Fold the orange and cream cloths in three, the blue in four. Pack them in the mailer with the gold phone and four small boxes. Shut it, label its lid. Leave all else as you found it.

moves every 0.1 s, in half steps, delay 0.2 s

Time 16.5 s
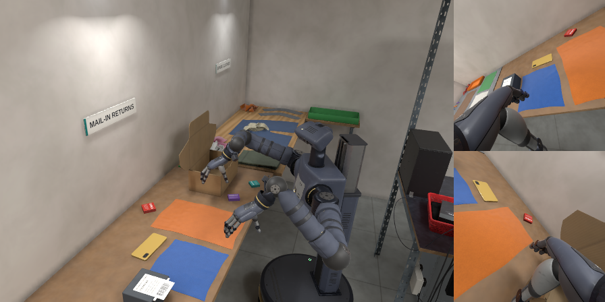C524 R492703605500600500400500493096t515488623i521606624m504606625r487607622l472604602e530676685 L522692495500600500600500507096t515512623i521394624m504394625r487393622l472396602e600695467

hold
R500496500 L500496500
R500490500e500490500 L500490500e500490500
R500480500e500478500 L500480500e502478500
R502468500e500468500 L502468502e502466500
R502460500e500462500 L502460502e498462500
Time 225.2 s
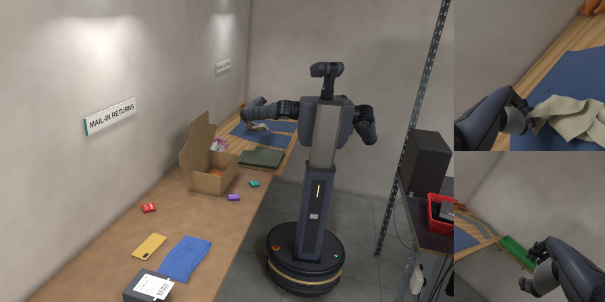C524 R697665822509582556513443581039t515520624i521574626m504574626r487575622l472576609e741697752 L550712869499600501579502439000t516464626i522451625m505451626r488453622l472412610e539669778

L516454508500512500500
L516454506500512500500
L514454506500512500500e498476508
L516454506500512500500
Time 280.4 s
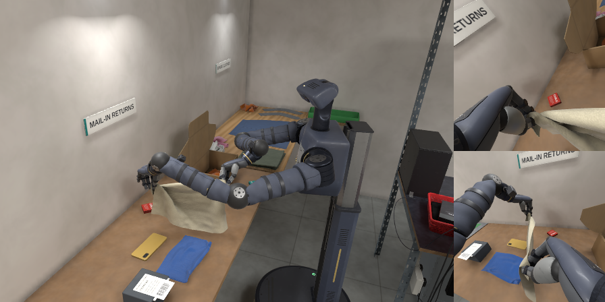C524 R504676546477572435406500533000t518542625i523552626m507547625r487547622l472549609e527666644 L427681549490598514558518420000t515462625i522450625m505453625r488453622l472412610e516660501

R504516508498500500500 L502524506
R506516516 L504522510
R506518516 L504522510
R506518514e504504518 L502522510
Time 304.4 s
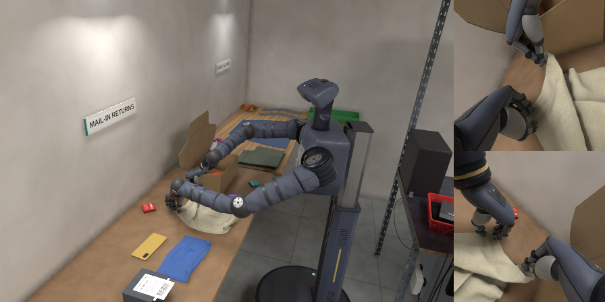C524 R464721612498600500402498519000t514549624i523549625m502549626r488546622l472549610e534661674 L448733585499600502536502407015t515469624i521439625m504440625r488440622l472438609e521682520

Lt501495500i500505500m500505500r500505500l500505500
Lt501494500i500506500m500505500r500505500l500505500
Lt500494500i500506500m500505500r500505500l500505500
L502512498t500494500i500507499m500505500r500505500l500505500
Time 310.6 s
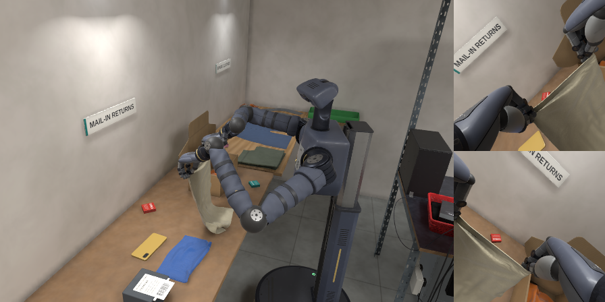C524 R483664599479598506407478529000t514549624i523549625m502549626r488546622l472549610e530632668 L467664553482598511582521447000t513454623i521450626m502453625r488453622l472451609e530667477

R520454494502490510500e512454506 L520454492506494510500
R522454494502492512500e516448508 L520454492506494510500
R522454494502492512500e514458506 L520454492506496510500
R522454494502492510500e510470502 L520454492504496510500
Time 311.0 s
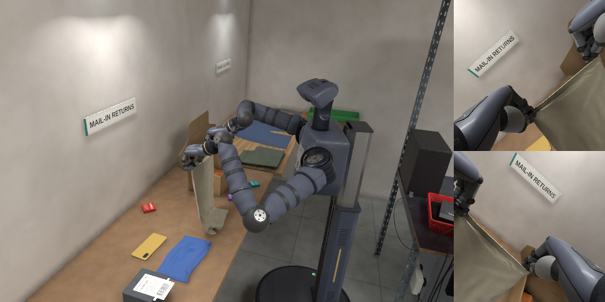C524 R487653597470595506407470521000t514549624i523549625m502549626r488546622l472549610e533623669 L471653551474595515583530452000t513454623i521450626m502453625r488453622l472451609e531664475

R520456496502492510500e510474504 L520454490504496510500
R520456496502492510500 L520456492504496510500
R520458496502492510500 L518460492506496508500
R514474496 L512472496504496506500
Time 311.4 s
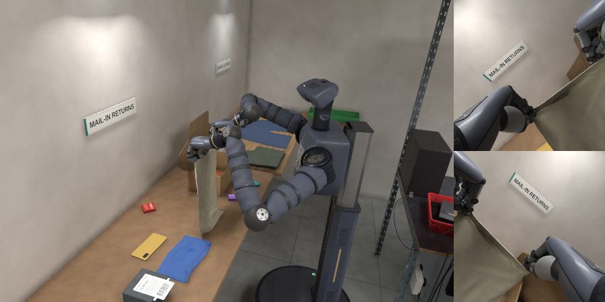C524 R491643596462592506409461515000t514549624i523549625m502549626r488546622l472549610e535617670 L475643549466592518581538456000t513454623i521450626m502453625r488453622l472451609e532661473

R504490498500498502500 L504490498
hold
hold
hold
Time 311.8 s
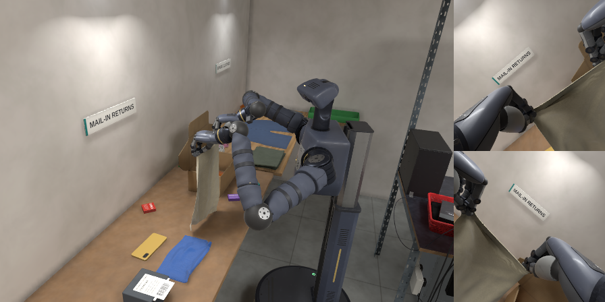C524 R493639595458591506410458512000t514549624i523549625m502549626r488546622l472549610e536615670 L477638548462591519581542459000t513454623i521450626m502453625r488453622l472451609e532660472

R502500502
hold
hold
hold
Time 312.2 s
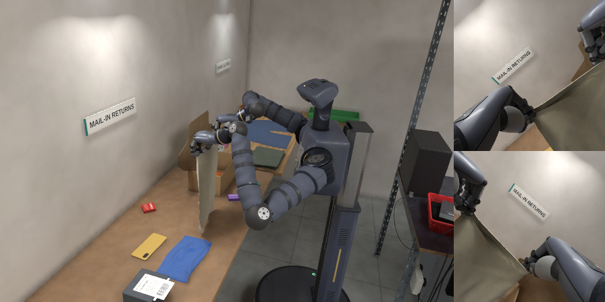C524 R493639595458591506410458512000t514549624i523549625m502549626r488546622l472549610e536615670 L477639548462591519581542459000t513454623i521450626m502453625r488453622l472451609e532660472

hold
hold
hold
hold
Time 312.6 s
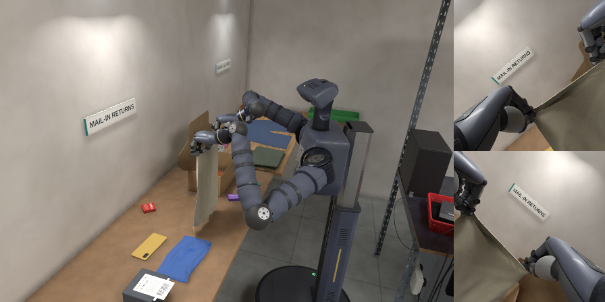C524 R493639595459591506410458512000t514549624i523549625m502549626r488546622l472549610e536615670 L477639548462591519581542459000t513454623i521450626m502453625r488453622l472451609e532660472

hold
hold
hold
hold
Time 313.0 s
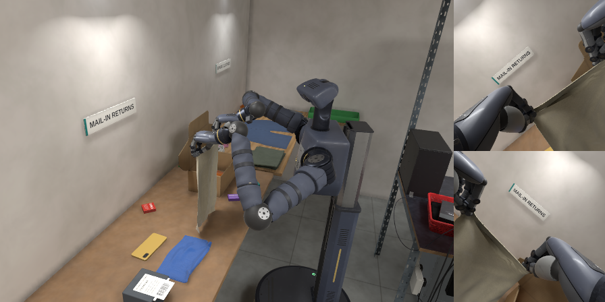C524 R493639595459591506410458512000t514549624i523549625m502549626r488546622l472549610e536615670 L477639548462591519581542459000t513454623i521450626m502453625r488453622l472451609e532660472

hold
hold
hold
hold
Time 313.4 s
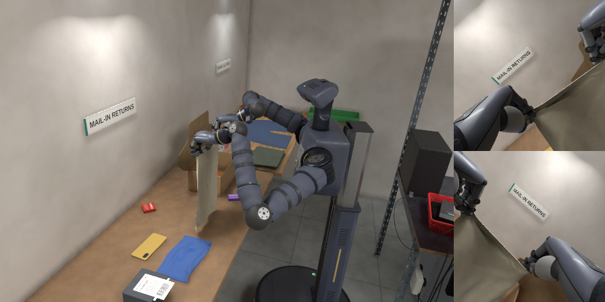C524 R493639595459591506410458512000t514549624i523549625m502549626r488546622l472549610e536615670 L477639548462591519581542459000t513454623i521450626m502453625r488453622l472451609e532660472

hold
hold
hold
hold
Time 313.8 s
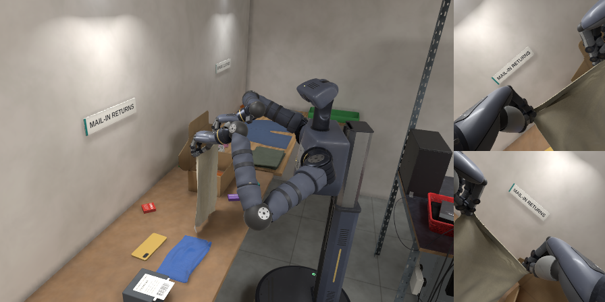C524 R493639595459591506410458512000t514549624i523549625m502549626r488546622l472549610e536615670 L477639548462591519581542459000t513454623i521450626m502453625r488453622l472451609e532660472

hold
R506498508e508492510 L506498508
R512496516e516482518 L510498516
R514496522500500502500e518482522 L514496522500502500500
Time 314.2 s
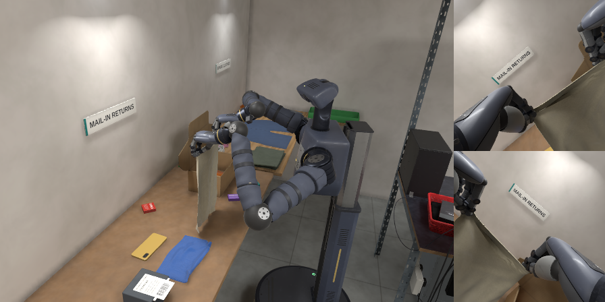C524 R493639595459591506410458512000t514549624i523549625m502549626r488546622l472549610e536615670 L477639548462591519581542459000t513454623i521450626m502453625r488453622l472451609e532660472

R512496522e516486522 L510498520
R498506516e510498518 L496506514
R482514510 L482514510
R472518509 L474518509
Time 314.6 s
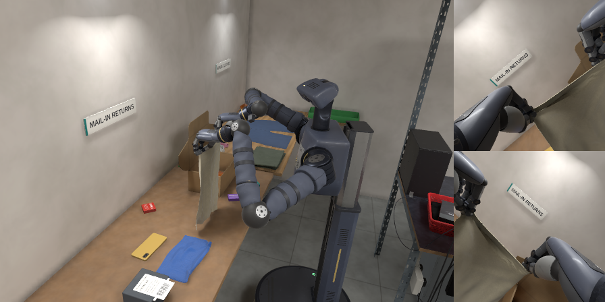C524 R495638599458590506410457512000t514549624i523549625m502549626r488546622l472549610e539612674 L479638552463591519580542458000t513454623i521450626m502453625r488453622l472451609e530660475

R472518509 L472518509
R476516510 L474518509
R478516510 L476516508
R476516508 L476516508
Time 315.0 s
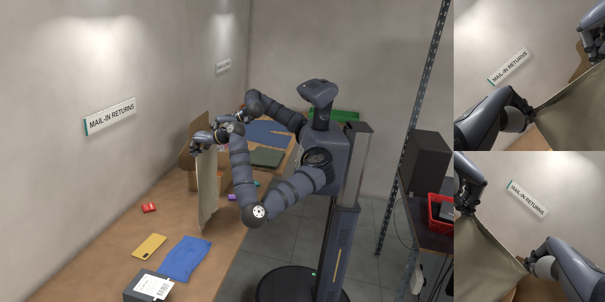C524 R490642601458591506410458512000t514549624i523549625m502549626r488546622l472549610e539615676 L474642554463591519581542458000t513454623i521450626m502453625r488453622l472451609e529662477

R474516509500500498500 L476516506
R476516508 L476516506498500498500
R478514508 L476514508
R478514510500500498500 L476514508
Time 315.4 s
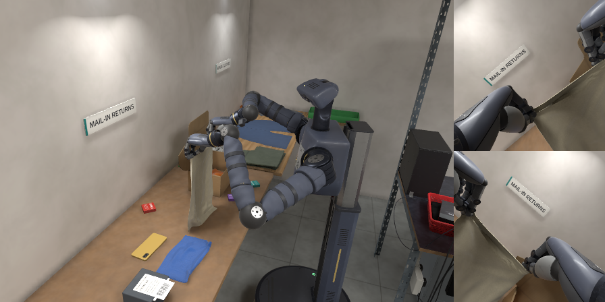C524 R485646603459591506410458512000t514549624i523549625m502549626r488546622l472549610e539619678 L468646556463591519581542458000t513454623i521450626m502453625r488453622l472451609e528664479

R476516510 L476516508
R478520508 L478520506500500498500
R482524506498500498500 L482526504
R484528506 L484528506498500498500
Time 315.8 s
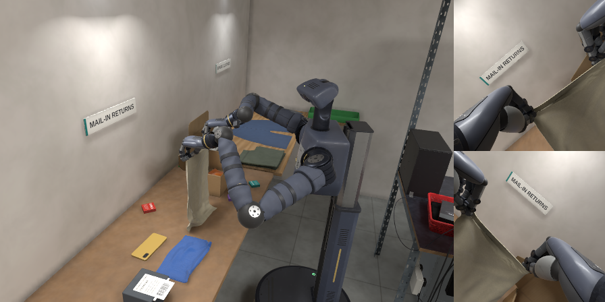C524 R480649605460591506409459512000t514550624i523549625m502549626r488546622l472549610e538622679 L463649558464591519581540457000t513454623i521450626m502453625r488453622l472451609e526666482

R484528506500500498500 L484528506
R482528508 L482528506498500498500
R482528506500500498500 L482528504
R482528506 L482528504500498498500
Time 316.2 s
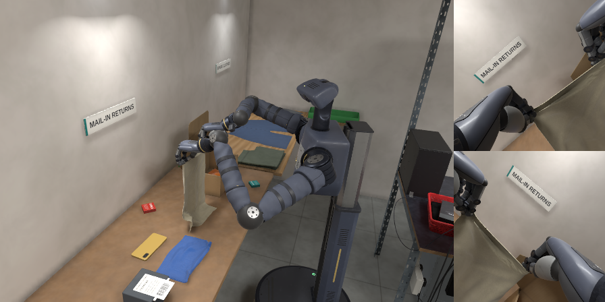C524 R476655606461592505409461512000t514550624i523549625m502549626r488546622l472549610e538626679 L460655559466592518582539457000t513454623i521450626m502453625r488453622l472451609e526668483

R484528506500498498500 L484528506
R486526506 L486526506498500498500
R488524504500500498500 L488526504
R490524504 L488524502
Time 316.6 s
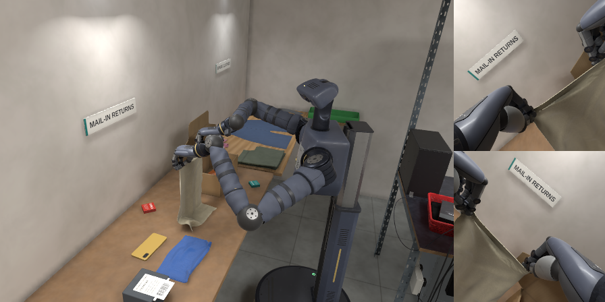C524 R472661607463593505408462512000t514550624i523549625m502549626r488546622l472549610e537629680 L456661560467593517582537457000t513454623i521450626m502453625r488453622l472451609e526670484

R490524502500500498500 L488524502500500498500
R488524504 L488524502
R488524506498500498500 L488524504e500502502
R490524506 L488524504498500498500
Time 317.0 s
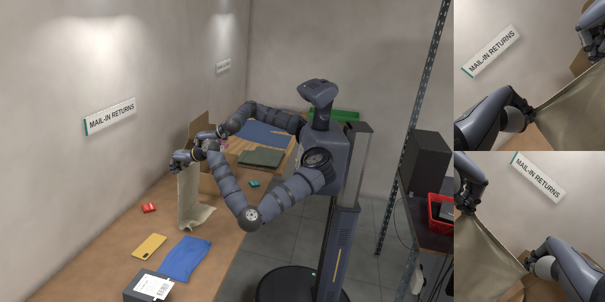C524 R470666608464593505408464512000t514550624i523549625m502549626r488546622l472549610e537632680 L453666561468593517583536457000t513454623i521450626m502453625r488453622l472451609e527672485

R490524504500500498500 L488522504
R488524504 L488524504
R488522504 L490524502500498498500
R494514502 L494514502
